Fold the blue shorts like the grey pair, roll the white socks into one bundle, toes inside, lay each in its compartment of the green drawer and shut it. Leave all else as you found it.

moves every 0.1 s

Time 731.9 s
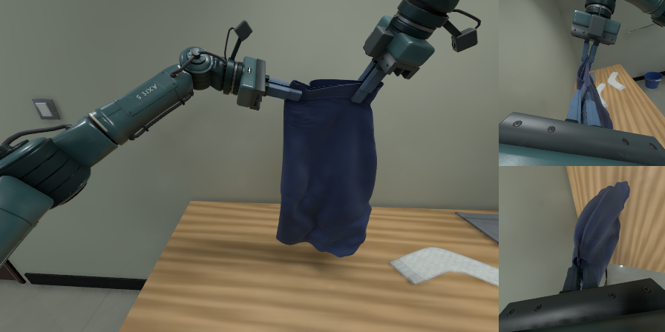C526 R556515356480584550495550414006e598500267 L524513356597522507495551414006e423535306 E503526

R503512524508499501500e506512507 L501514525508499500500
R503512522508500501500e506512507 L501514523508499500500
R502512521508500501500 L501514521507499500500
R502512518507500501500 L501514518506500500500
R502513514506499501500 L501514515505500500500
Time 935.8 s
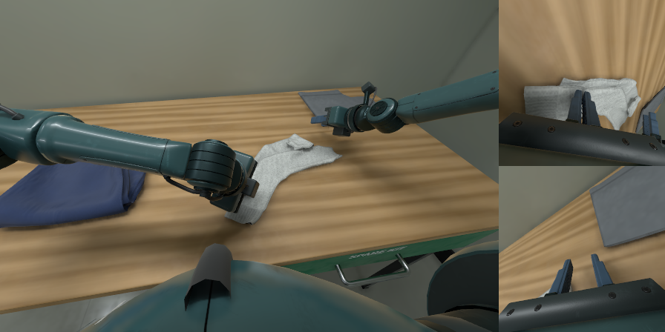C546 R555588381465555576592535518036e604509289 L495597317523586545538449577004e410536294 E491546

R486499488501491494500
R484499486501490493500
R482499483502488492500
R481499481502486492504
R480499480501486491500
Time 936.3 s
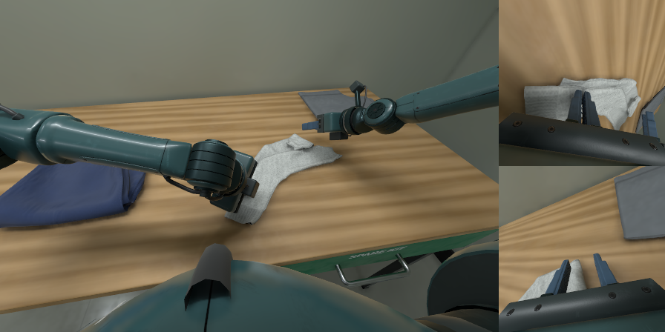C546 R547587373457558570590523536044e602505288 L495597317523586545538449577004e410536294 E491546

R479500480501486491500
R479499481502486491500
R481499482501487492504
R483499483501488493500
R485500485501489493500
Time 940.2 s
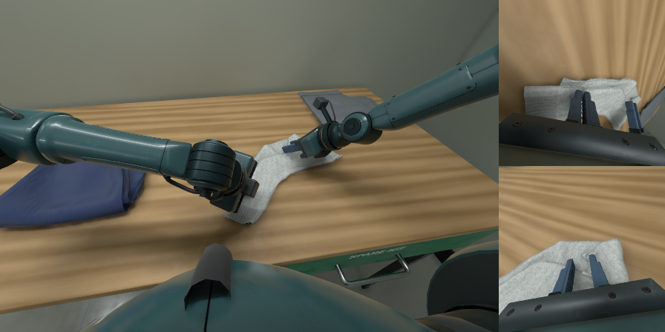C546 R528595358449567554574501568028e591501294 L495597317522586545538449577004e410536294 E491546

hold
hold
hold
R500500500500500500494
hold
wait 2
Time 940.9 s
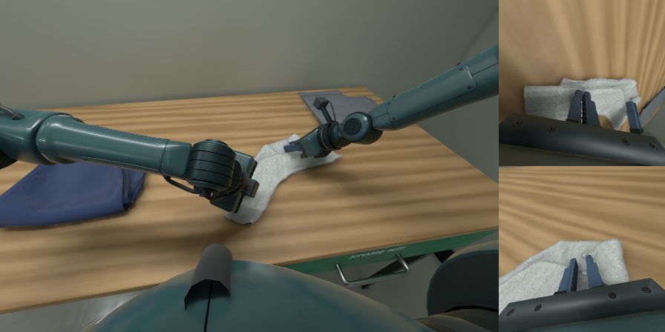C546 R528595358449567554574501568017e592501294 L495597317522586545538449577004e410536294 E491546

R500501500500500500494
hold
hold
hold
R500500501500500500497
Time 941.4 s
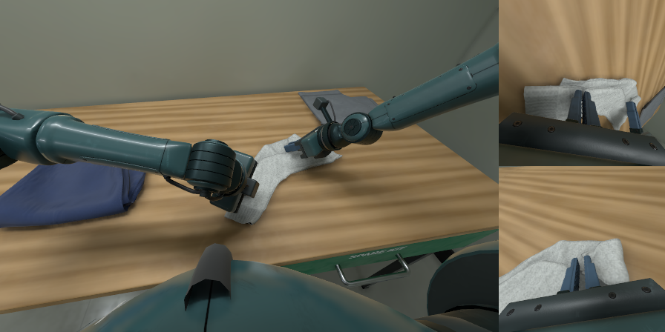C546 R528595358449567554574501568007e592501294 L495597317522586545538449577004e410536294 E491546

hold
hold
R500500500
R500500500500500500495
hold
hold
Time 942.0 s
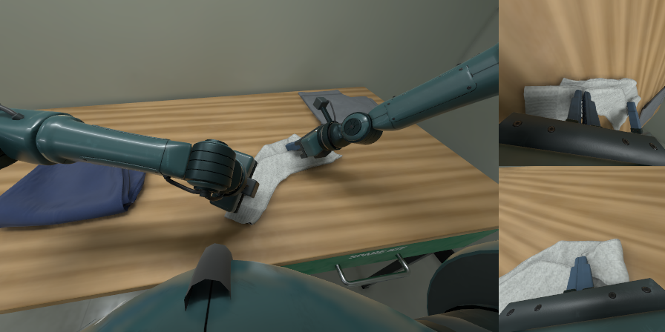C546 R528595358449566554574501568000e592501294 L495597317522586545538449577004e410536294 E491546

hold
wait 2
R499494500
R498488499
R496487498
R494490498500500499500
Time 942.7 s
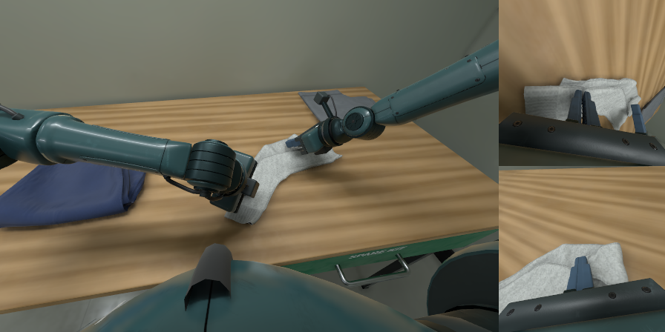C546 R527592358449566554574501568000e591498293 L495597317522586545538449577004e410536294 E491546

R490494498
R486498498
R485501498
R486503498
R492506499
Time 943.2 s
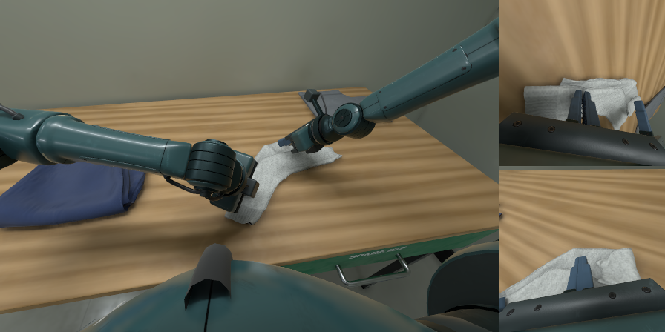C546 R520590357449567555574501568000e585496295 L495597317522586545538449577004e410536294 E491546

R497510501
R500511502
R502511503
R504507504
R507503505
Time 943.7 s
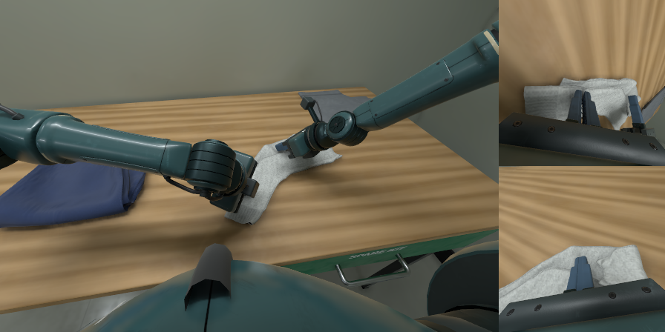C546 R520595358449567555574501568000e585500297 L495597316522586545538449577004e410536294 E491546

R510501506
R513501508
R515501509
R515500509
R514500508
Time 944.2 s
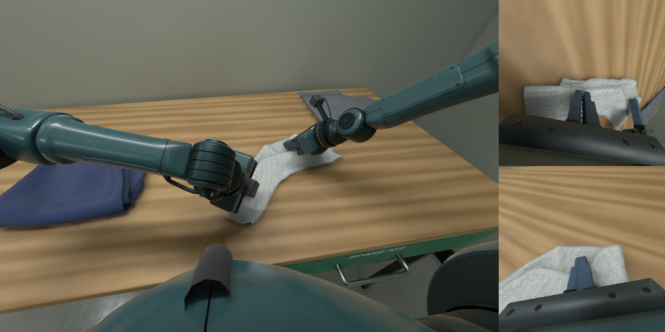C546 R527595362449567555574501568000e592504296 L495597317522586545538449577004e410536294 E491546

R513500508
R514500510
R514500510
R514500509500500501500
R514500509
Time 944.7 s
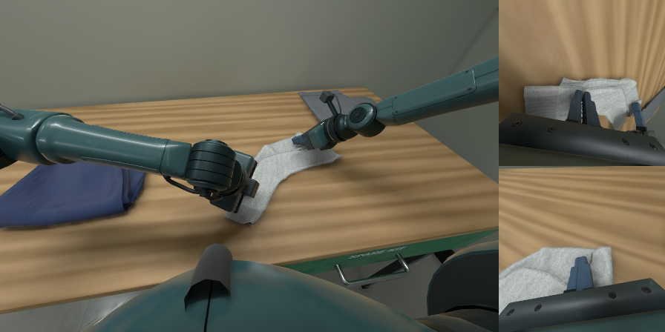C546 R535595366449567554574501568000e599508293 L495597316523586545538449577004e410536294 E491546

R513500509
R511500508
R509500506
R507500506
hold
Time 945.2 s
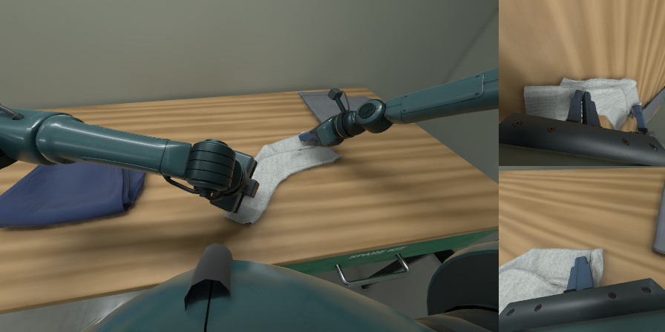C546 R541595370449567554574501568000e603512292 L495597317522586545538449577004e410536294 E491546

R501500501
hold
hold
R504500502
R507500504500501500500
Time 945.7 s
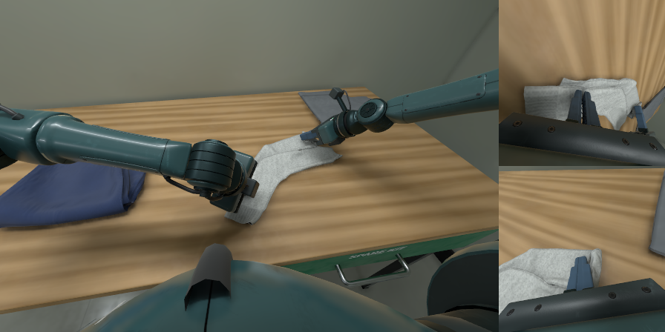C546 R542595371449566555574501567000e603512291 L495597317523586545538449577004e410536294 E491546

R510501506501502500500
R512501506501502500500
R514501507500502501500
R515501508500503501500e510511495
R515500508501503501500
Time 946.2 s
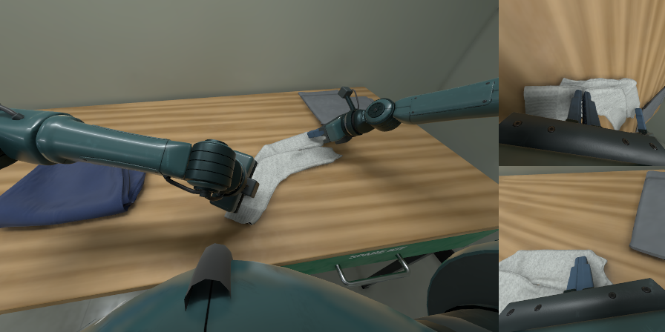C546 R549596374451566558577501564000e607516289 L495597316523586545538449577004e410536294 E491546

R516500507501503501500
R516501507501503500500
R515500507501502500500
R514500507501502501500
R514501506500502501500
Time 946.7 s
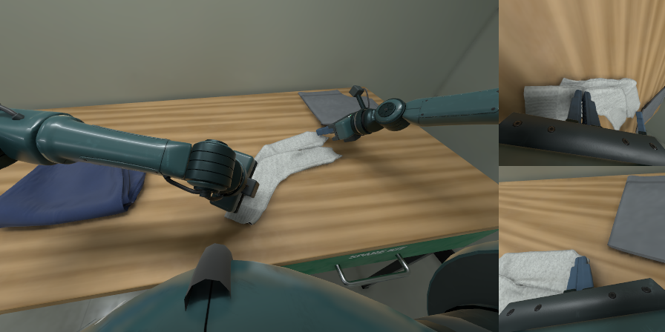C546 R557596377453564561579501561000e611521287 L495597317523586545538449577004e410536294 E491546

R514500505500502500500
R513500504500502500500
R513500504500502500500
R512500504
R510500503500501500500
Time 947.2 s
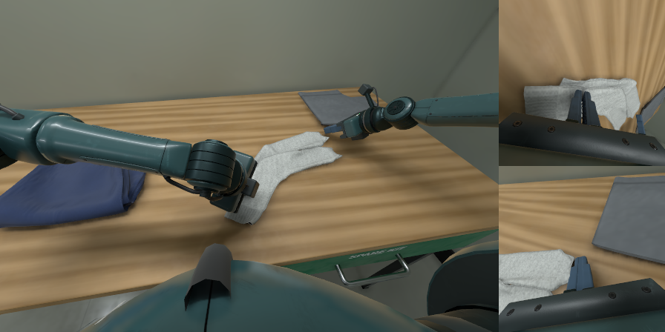C546 R565596380455564562581501558000e613523285 L495597317522586545538449577004e410536294 E491546

R509499502500502500510
R506494499500502500508
R504489496500502500509
R504483492500502500500
R505480490500502499508
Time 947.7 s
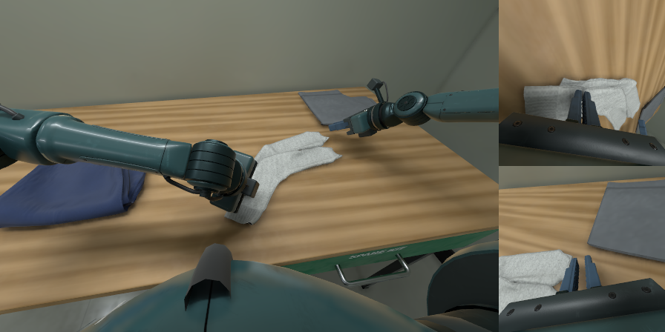C546 R568591378457564563583501555013e615520281 L495597316523586545538449577004e410536294 E491546

R504480490
R503484492500501500500
R502491496
hold
hold
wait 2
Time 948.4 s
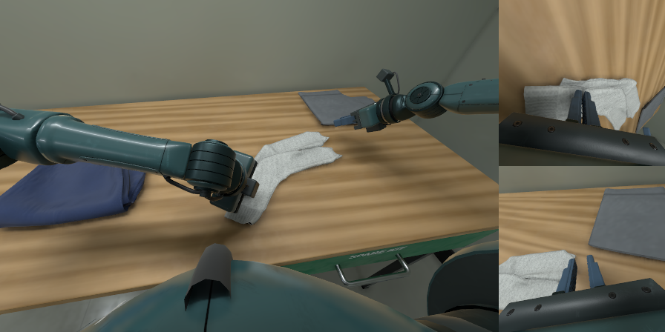C546 R569584375458564564584501554020e615514277 L495597317522586545538449577004e410536294 E491546

R497501497500501500503 L498501497497500501505
R495501493501503500506 L498497495495500503508
R493501490502504501500 L497493493493500504500
R492501488502504501503 L498490493492500504504
R491502486502504501500 L498488493491500504500
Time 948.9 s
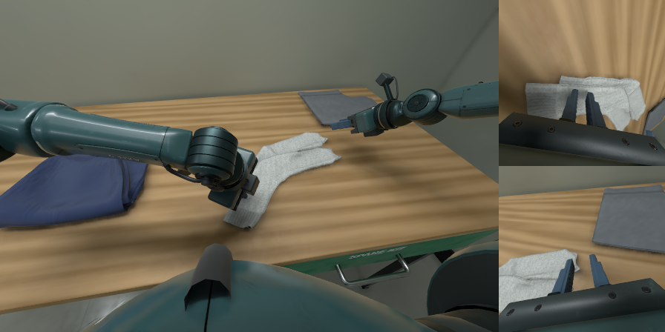C546 R566585371460562568587501550029e613508277 L494594314518591537541458581016e411533294 E491546

R491502486502505501503 L497488492490500504504
R491503486502505502500 L497491491491500504500
R491503487502505501500 L497494491491500505505
R491505487502505501500 L498499490491500505500
R491505487502504501505 L497501489491500504504
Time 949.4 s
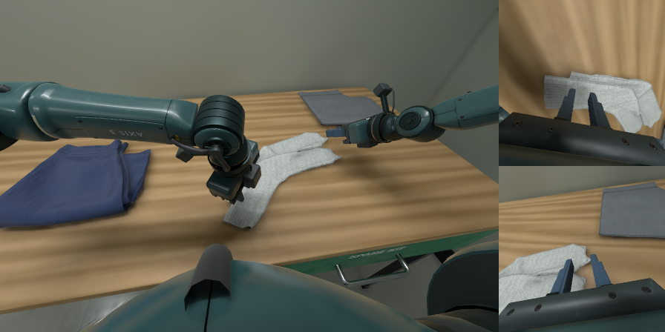C546 R561586364465559573590501543032e605498279 L493590310511597523543475587025e413530295 E491546

R491507485501504501500 L496503487491500504500
R490508485501505501500e490496508 L496504486491500505505
R490509486502505500500e495502507 L496505485491500505500
R491508487502504500505e499505506 L497505486491500504504
R493507489501503501500 L498504489493500503500
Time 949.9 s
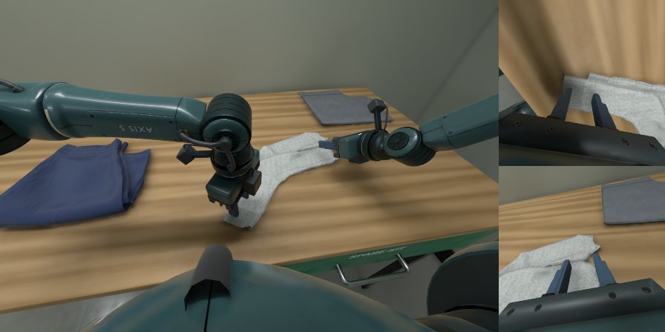C546 R556590356471555578594501534042e601497282 L491592302502600505545495589038e416531295 E491546

R495505492501503501500 L498502492495500502500
R497503496 L499502495
L499501498499500501500
L500500500
hold
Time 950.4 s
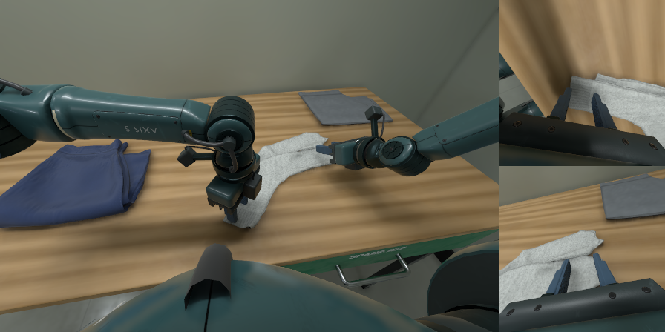C546 R554591354473554579595501532042e600498284 L490593300500600500545500589038e416531296 E491546

R500501500 L501500500
R498504499 L501504497
R496507498 L502508494500500500497
R495510498 L502510493
R496510498 L502510494
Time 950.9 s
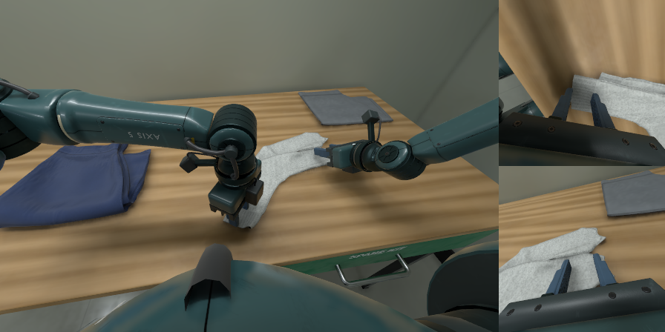C546 R553594353473554579595501532042e600500286 L491595298500600500545500589035e417533296 E491546

R498509499 L501509497
R499508499e506510502 L501508499
R499506500e508510500 L500506500
R500506499e508509499 L500505500
Re504506500
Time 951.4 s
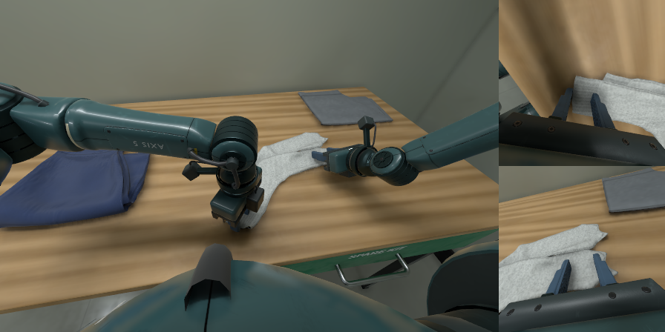C546 R552597353473553580595500532042e602504288 L491599297500600500545500590035e418534297 E491546

L500503500500500500500
hold
hold
R500505500498499500496 L500503500499500500497
R500504500498500500490 L500503500499500500493
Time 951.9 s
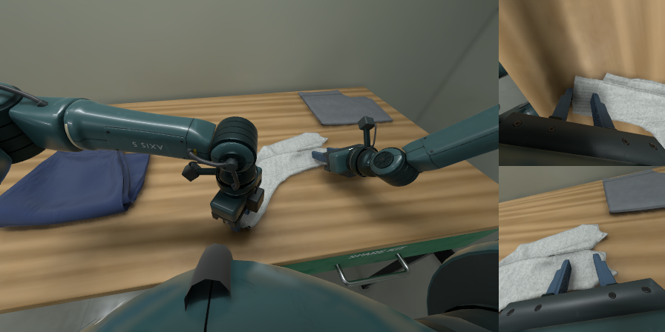C546 R552596353473553580595500532037e603504287 L492599297500600501544499590030e418534297 E491546

hold
R500504499498500501500
hold
hold
hold
R500504499498500500496 L499503500499500501496
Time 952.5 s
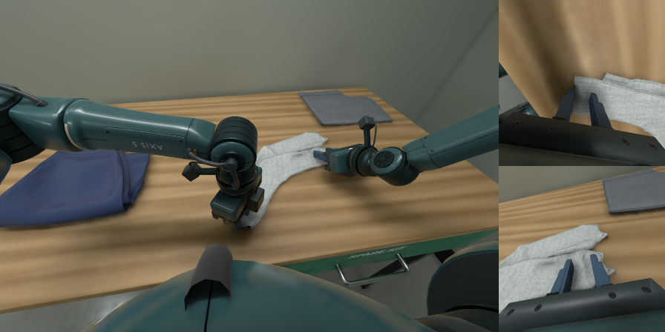C546 R552596353473553580595501532032e603504287 L492599297501600501544499590028e418534297 E491546

hold
hold
hold
R500504499499500500495 L499503499499500500496
hold
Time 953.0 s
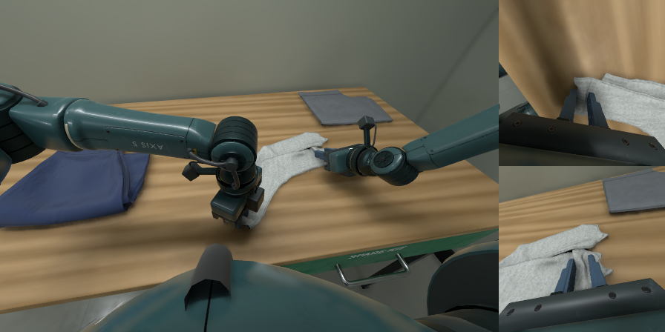C546 R552596353473553580595500532024e602504287 L492599297501600501544499590021e418534297 E491546

L499503499499500501497
L499503499499500501500
R500504499498500500495 L499503499499500500497
hold
hold
L499503500499500501500
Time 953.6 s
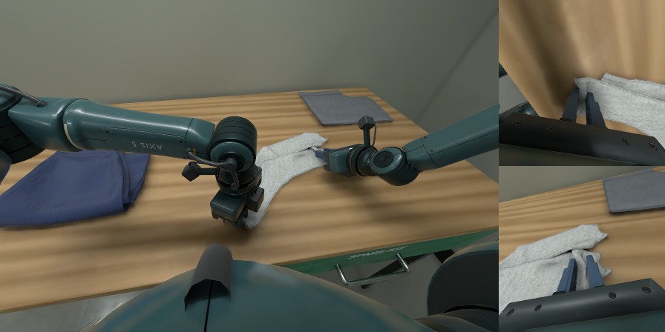C546 R552596353473554580595500532019e602504287 L492599297501600501544499590015e417534297 E491546

R500504499499500500495 L499503500499500501497
hold
L499503499
hold
R501504499498500500496 L499503499499500501497
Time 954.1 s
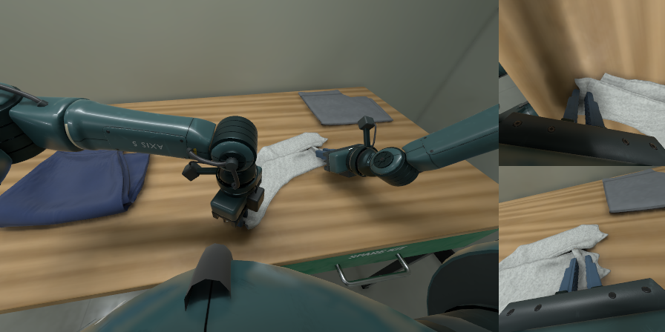C546 R552596353473553580595500532011e602504287 L492599297501600501544499590010e418534297 E491546

L499503499499500501505
R501504500498500500497
L499503499499500500490
R501504499499500500504
L499503500499500500505
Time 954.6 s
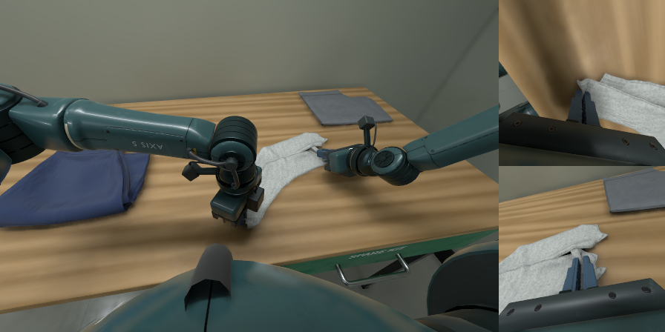C546 R552596353472553580595501533010e603504287 L492599297501600500544499590004e417534297 E491546

hold
hold
R500501501500500500500 L500500501500500500500
hold
R500501500 L500501500
